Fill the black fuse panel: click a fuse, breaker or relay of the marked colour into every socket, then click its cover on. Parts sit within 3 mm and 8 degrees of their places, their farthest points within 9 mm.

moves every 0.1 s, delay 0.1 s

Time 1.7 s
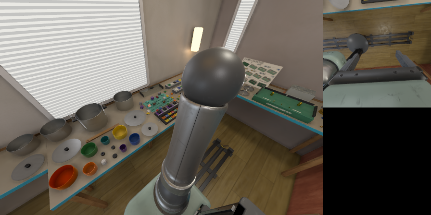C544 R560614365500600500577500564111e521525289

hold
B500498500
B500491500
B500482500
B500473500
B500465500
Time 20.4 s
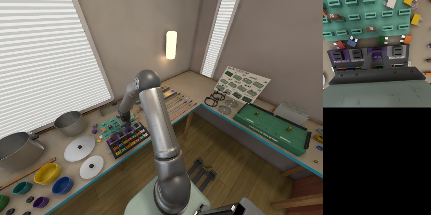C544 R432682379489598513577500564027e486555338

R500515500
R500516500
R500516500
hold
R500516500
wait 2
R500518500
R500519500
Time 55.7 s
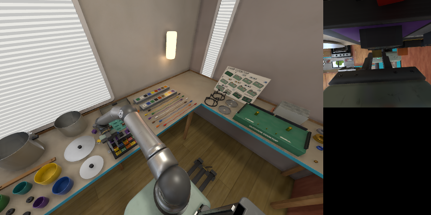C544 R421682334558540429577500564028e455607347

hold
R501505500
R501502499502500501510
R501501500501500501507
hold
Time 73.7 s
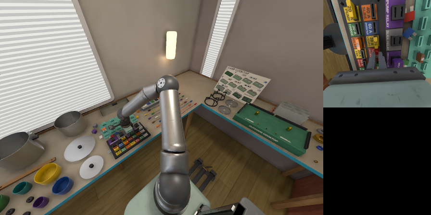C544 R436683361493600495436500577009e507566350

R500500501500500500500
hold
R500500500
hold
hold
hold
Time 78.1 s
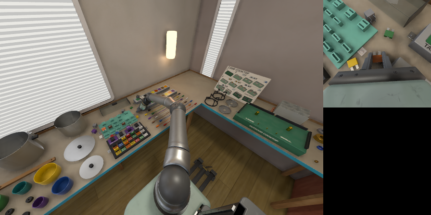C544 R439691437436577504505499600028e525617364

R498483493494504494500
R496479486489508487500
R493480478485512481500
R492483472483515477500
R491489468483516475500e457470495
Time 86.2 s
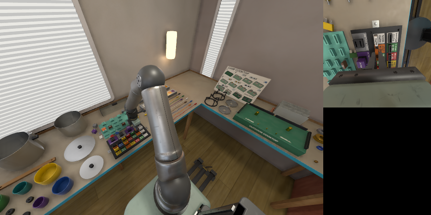C544 R451678373500600500564500423008e490549333

hold
R500500500
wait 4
R500502499
R499504499
R499504499
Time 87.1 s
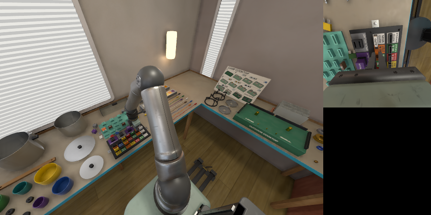C544 R451680372500600500564499423008e490549333

R500503500
R501504500
R500505500
R500504499
hold
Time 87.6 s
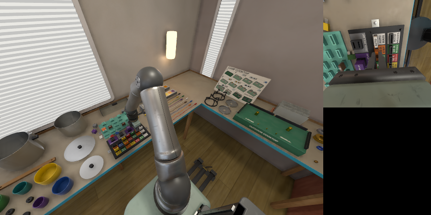C544 R450681372500600500564500423008e489550334

hold
R500504500
R501507500
R501508500
R500509499
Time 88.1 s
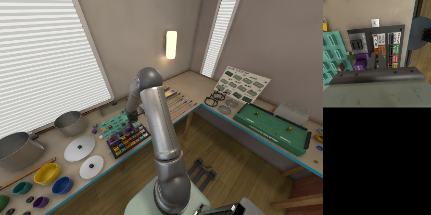C544 R450683373500600500564500423008e488551335

R500509499
R500508499
R500509499
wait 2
R500505499
R500502499500500500510
R500501499
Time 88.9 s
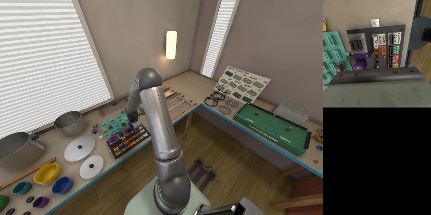C544 R450683372500600500564500423008e488552335

hold
hold
hold
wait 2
R500493500
R498486500
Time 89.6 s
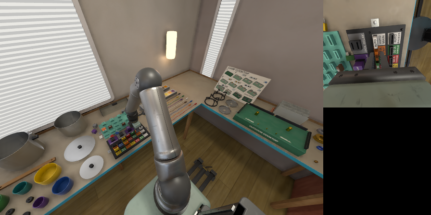C544 R451682372500600500564500423018e489551334

R486485498502501497500
R471488497505501493522e470498486
R455493494507501489500e454506483
R448498493509502487500e443514481
R444499492510502486500e441520479
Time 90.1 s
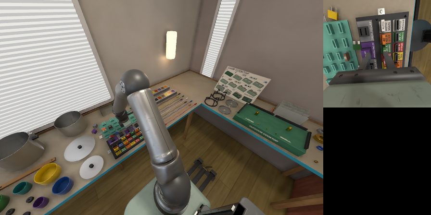C544 R432677370515598509562498421040e470552326

R444499492510502486500e444526480
R444501493511503486500e446533481
R445502493511502487500
R445504493511502487500
R446507493511502487500
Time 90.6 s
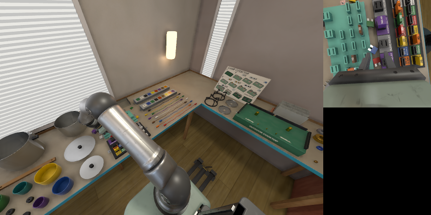C544 R401678366541587527557498418040e440572316

R450510493510501488500
R457511495509501489500
R466510496507501491500
R475509497505500494500
R487505499503500497500
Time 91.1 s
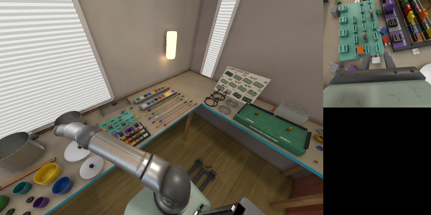C544 R380683363557573537555499417040e424608307

hold
hold
hold
hold
hold
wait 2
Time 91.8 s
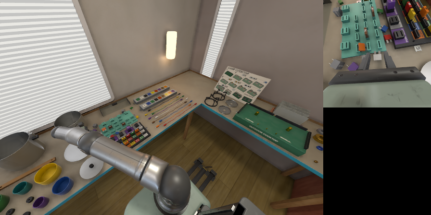C544 R379683363558572538555500417040e423612307

R500499501
hold
R500500500
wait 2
R500508500
R500518500
R500521500
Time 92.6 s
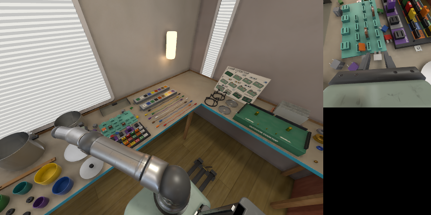C544 R379686363558572538555500417040e423615307

R500517500
R500509500
R500503500
R500501500500501501461
hold
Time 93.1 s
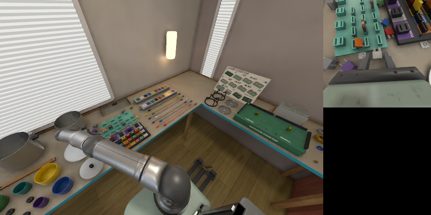C544 R379692363558572538555500416040e423620307

R500500500500500500500
hold
hold
hold
R500495500
R502489501498499500500
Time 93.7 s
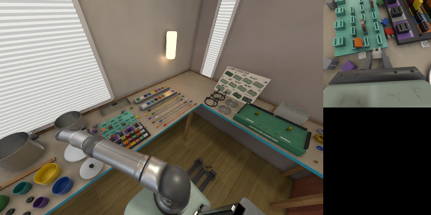C544 R379692363558572538555500416028e423619307

R511480502491496498500
R523472502481492495500
R535468503472487494500
R544469503465484494500e532445535
R549476504462483496500e538455538
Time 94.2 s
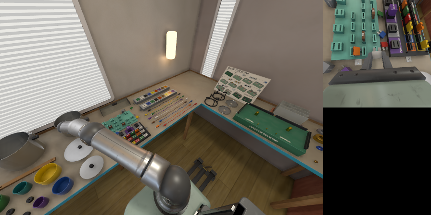C544 R391678364558578522566470431028e433592318

R553483505461482498500e540466538
R555490505462482499500
R557496505462482501500
R558499505461482504500
R559500505462482506500
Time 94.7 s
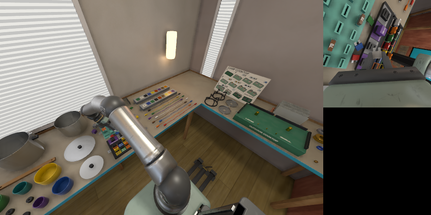C544 R421671367558580483580441494028e456578337

R559501506462483509500
R559502505462484510500e547509533
R558504505463485512500e547514531
R555505505465486513500e543517526
R545509504472489512500e533519520
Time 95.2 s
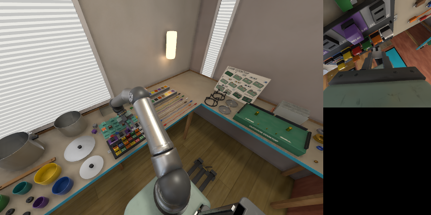C544 R453673369554566447581476553028e481583354

R532513503480492509500e523519514
R516512502489496505500
R505510501
hold
hold
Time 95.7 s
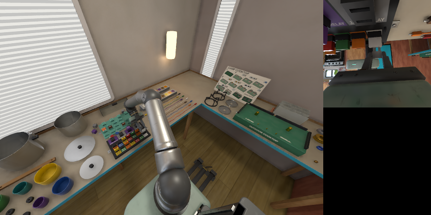C544 R465678370552557436577501563028e487590358

R499500500
hold
hold
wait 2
R500502500
R500504500
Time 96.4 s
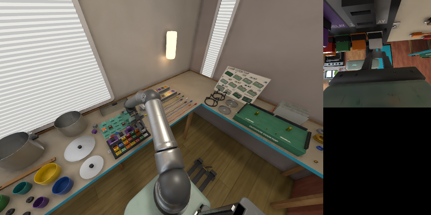C544 R465678370552558437577500563028e487590358

R500504500
R500504500
R500505500
R500505500
R500504500
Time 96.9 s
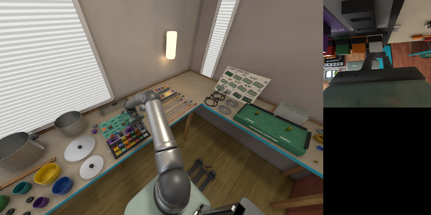C544 R465681370552557437577500563028e486592358

hold
hold
hold
R500503500
R500506500
R500507500
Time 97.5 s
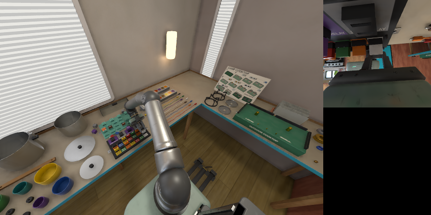C544 R465683370552557437577500563028e486593359

R500506500
R500508500
R500508500
hold
R500509500
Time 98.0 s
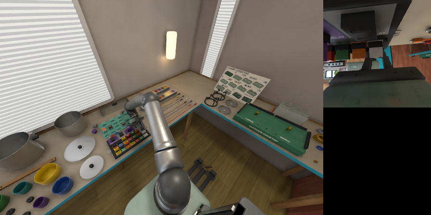C544 R465683371552556436577500563028e485594359

hold
hold
R500505500
R500502500502500501510
R500501500501500501507
hold
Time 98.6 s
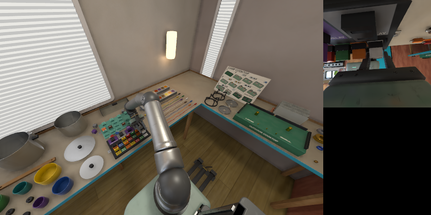C544 R465683370552557437577500564035e486593359

hold
hold
hold
R500492500
R499484500501500501500
R495475503506500504500
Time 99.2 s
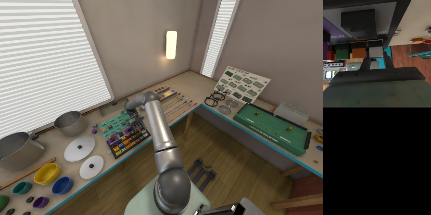C544 R465681370552558437577500563035e486590358

R488471507511501508510e511465490
R476478514518502513500e511464488
R465490520523502517500e508467487
R459497523525502519500
R459501524525503520500
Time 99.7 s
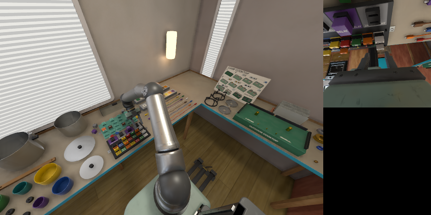C544 R452671378534584459579498561045e491572351

R462506523525503520500
R466512521525503520500
R472519517524503520500
R479524513522503519500
R486523508517502515500
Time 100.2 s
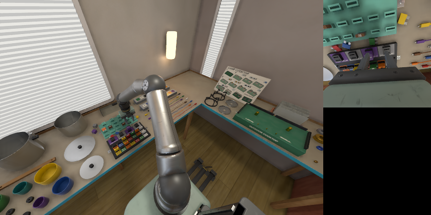C544 R434677389498600502583501556045e492562345

R492518504512501511500e495497496
R497511501
R500504500502500502500
hold
R501500500
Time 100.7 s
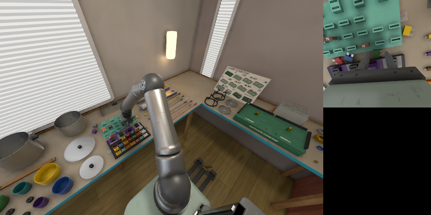C544 R431684390485597517583503555045e491561344

hold
hold
hold
R500510500
R500520500501500501500
R499521499
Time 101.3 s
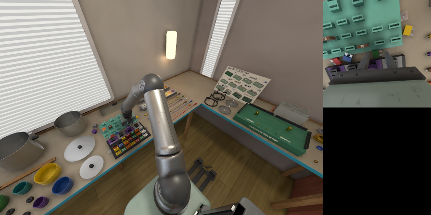C544 R431688390484597518583504555045e489563345

R500515499
R500508500
hold
hold
R500500500500500500460
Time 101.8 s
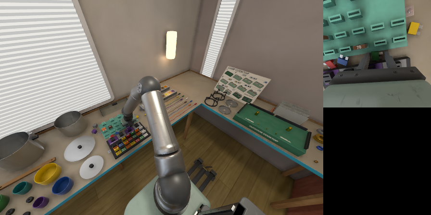C544 R431692390484597518583504555045e487565346

R500500500500500500460
R500500500500500500467
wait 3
R501495500
R501488500500499500500
R504475501501492497500
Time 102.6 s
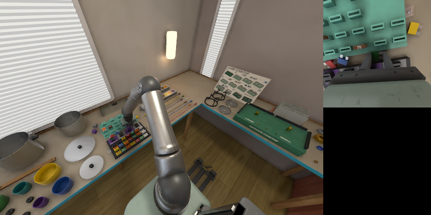C544 R431690390484597518583504556033e488564345

R509466503501483494500
R521471507501471491500
R534483511502461489500e540501508
R541492512501457488500
R545497513500456488500
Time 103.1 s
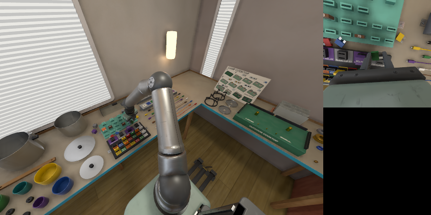C544 R442677394491599514545492589033e506561346

R545501514499456488500
R544506513498456489500
R538513511497455490500e527519511
R530521509496457490500e520524513
R519529506497467492500
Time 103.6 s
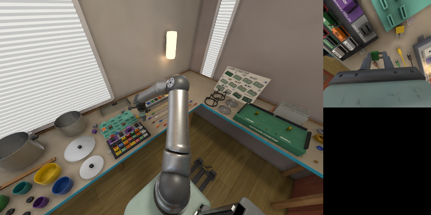C544 R465681400502600507461494592033e522570352

R509532503498478495500
R504524501499488498500
R501513501
R500505500
R499502500500500500511
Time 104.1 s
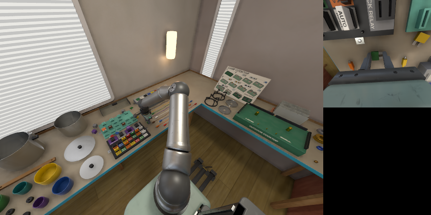C544 R469693402507600505436500577033e521577356

R500500500
hold
hold
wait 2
R500497500
R500494500501502501500
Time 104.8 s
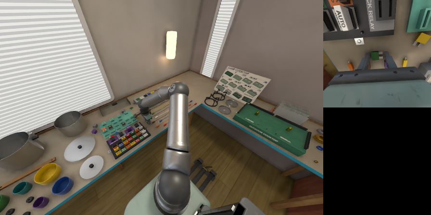C544 R469693401507600505436500577044e521577356

R500493500504510505500
R500493500508519510500
R500494500510527514500e508478487
R500495499510530517500e503476485
R500497499508527517500e496478486
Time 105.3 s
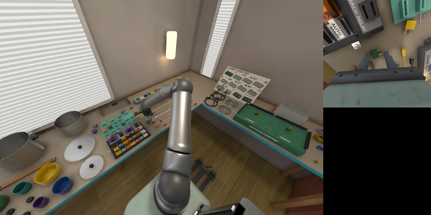C544 R469689401491597521472478593044e524567350

R500497500506522516500
R500498501506520515500
R500498500504517512500e468481489
R499499498501512510500
R502501499501511510500
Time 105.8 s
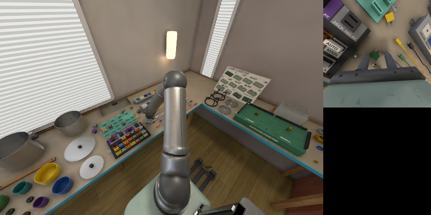C544 R470688401477591534512468594044e516558345

R501500500502511510500
R499497502502511510500
R499498501502513512500
R500499500501519519500
R501497501501524526500
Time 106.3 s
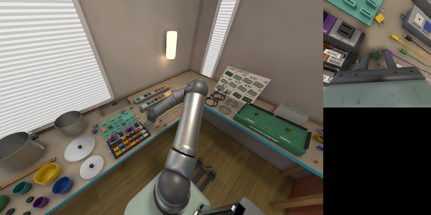C544 R470688401466583544544472585044e548576347

R501496501501524528500
R501497501500520527496
R500499501499515521500
R500500500499510514500
R500501500500504507500
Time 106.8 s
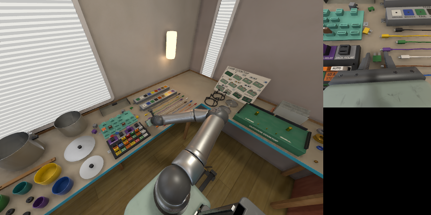C544 R470686402452565559577499564040e576611340

hold
hold
hold
hold
hold
R500507499
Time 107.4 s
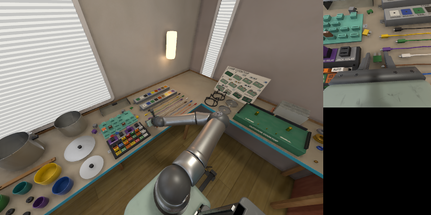C544 R470686402451564559577500564040e577613339

R499512499
R499512500
R500509500
R500505500
hold
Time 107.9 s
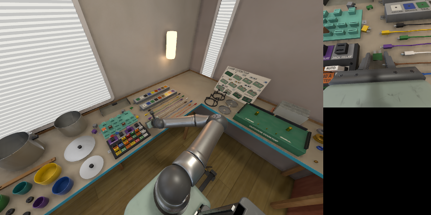C544 R470692401451564559577500564040e577618339

hold
R500500500500500500460
hold
hold
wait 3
R500495500
